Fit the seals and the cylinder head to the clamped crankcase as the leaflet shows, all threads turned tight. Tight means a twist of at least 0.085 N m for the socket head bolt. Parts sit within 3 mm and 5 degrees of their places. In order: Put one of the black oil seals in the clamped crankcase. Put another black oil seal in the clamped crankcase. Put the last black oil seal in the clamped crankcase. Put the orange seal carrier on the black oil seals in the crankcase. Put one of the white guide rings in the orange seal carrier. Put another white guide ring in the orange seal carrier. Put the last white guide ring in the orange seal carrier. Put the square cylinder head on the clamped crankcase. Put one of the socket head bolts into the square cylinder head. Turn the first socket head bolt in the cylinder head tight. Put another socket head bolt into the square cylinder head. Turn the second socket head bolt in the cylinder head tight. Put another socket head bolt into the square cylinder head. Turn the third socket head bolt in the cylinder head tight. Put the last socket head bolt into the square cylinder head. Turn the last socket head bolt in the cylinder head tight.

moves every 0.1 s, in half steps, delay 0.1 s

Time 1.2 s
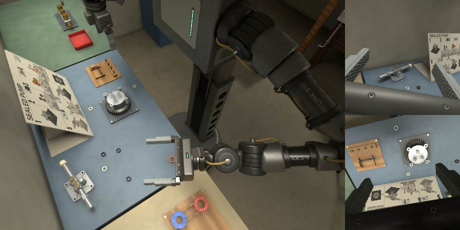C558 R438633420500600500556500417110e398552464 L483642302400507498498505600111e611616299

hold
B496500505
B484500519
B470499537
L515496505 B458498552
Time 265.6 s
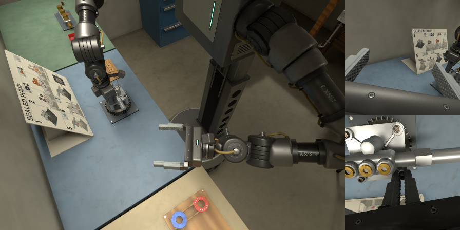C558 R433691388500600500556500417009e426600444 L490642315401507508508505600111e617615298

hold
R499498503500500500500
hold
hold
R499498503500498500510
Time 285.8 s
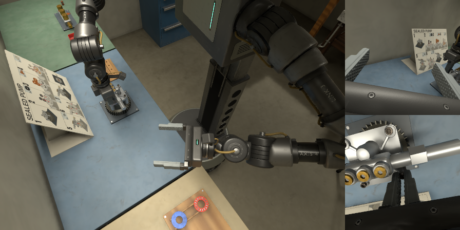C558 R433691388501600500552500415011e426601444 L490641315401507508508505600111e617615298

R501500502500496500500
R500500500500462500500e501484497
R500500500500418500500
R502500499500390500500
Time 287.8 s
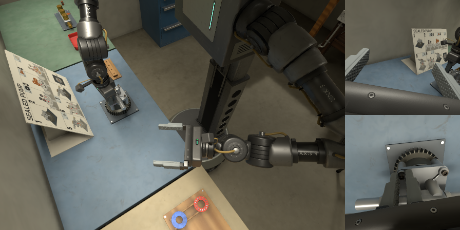C558 R432691388500600500421500561013e429584437 L490642315401507508508505600111e617614298

R501500502500384500500e497502503
R501500502500382500500e497500503
R498500501500382500500e497500503
R500500500500382500500e500498500
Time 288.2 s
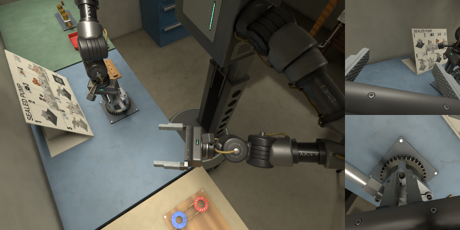C558 R432691388500600500402500482013e429584437 L490641315401507508508505600111e617614298

R500500500500382500500e500496500
R493500505500382500500e497500503
R487500510500386500486e499492503
R494502507499418498500
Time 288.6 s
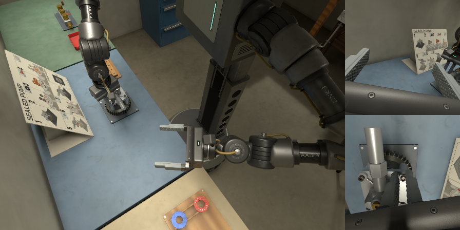C558 R433691387500600500447500415013e429584437 L491641314401507508508505600111e617614298

hold
hold
hold
R498500501500536500500
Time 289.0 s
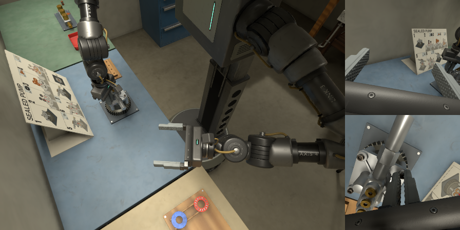C558 R433691388500600500470500405008e430583437 L490642315401507508508505600111e617614298

R498500501500580500500
R498500501500610500500
R498500501501616502500
R498500501500618500500
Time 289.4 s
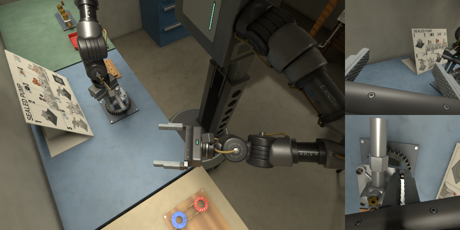C558 R433691388500600500424500435008e428588439 L490641315401507508508505600111e617614298

R498500501500616500500
R498500501500616500500
R498500501500614500500
R498500501500614500500
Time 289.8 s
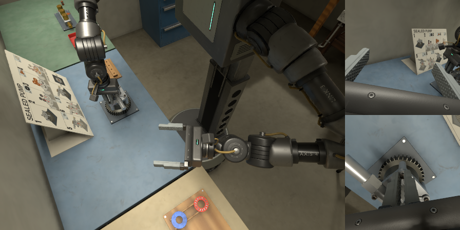C558 R433691388500600500401500511008e426594442 L490641315401507508508505600111e617614298

R498500501500616500500e497518503
R498500501500616500500e499508498
R498500501500616500500e500500500
R498500501502616499500e501504497
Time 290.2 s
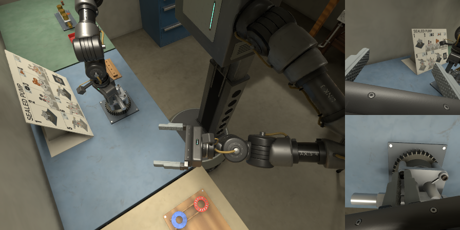C558 R433691388500600500440500580008e426597443 L490641315401507508508505600111e617615298

R498500501502614499500e502496499
R498500501500614500500e499500498
R498500501501616502500e501498497
R498500501501616502500e501502497
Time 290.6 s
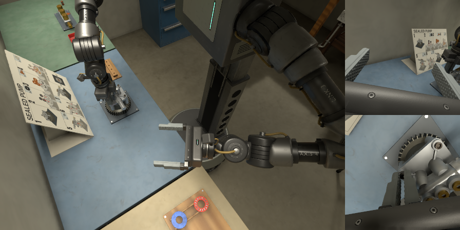C558 R433691388500600500518500598008e426597443 L490641315401507508508505600111e617615298

R498500501500614500500e499500498
R498500501500616500500e500498500
R498500501500618500500e500500496
R500500500500616500500e500502500
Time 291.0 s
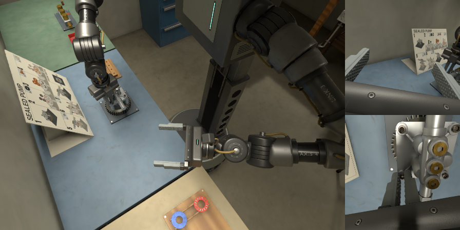C558 R432691388500600500584500555009e426597443 L490641315401507508508505600111e617614298

R499500498500614500500e501500502
R499500498500594500500
R498500496501570502500e504490498
R497500499500540500500
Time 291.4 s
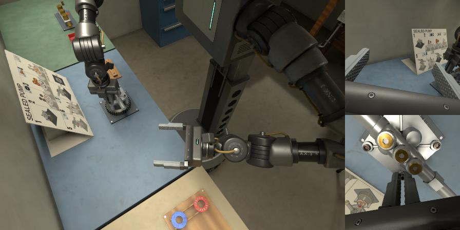C558 R433691388500600500600500492008e426598443 L490641315401507508508505600111e617615298

R497500499500516500500
hold
hold
R498500501
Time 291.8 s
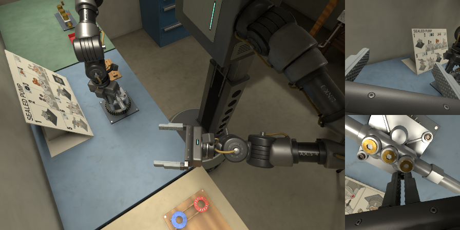C558 R433691388500600501597500474008e426597442 L490641315401507508508505600111e617614298

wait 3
R498500501500500500510
R498500501500500500504
hold
hold
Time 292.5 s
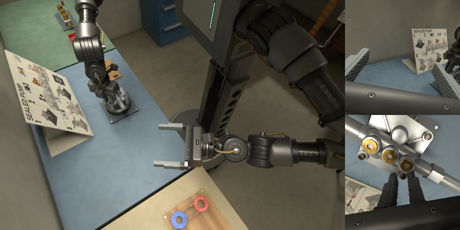C558 R432691388500600501597500474013e426596442 L490641315401507508508505600111e617614298

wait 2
R502498499
R500486500
R499470498
R500454500498500501500e496458506
